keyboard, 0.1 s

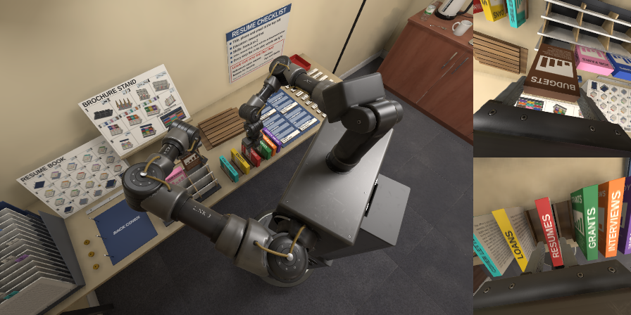R 55 1060 645, 0 100 0, 80 0 60, 30. L -248 857 513, -26 91 34, -79 0 -61, 95. Base. Camera 1184, -3 87 49, 100 3 0

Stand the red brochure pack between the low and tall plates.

R> f10 L> f8 x10
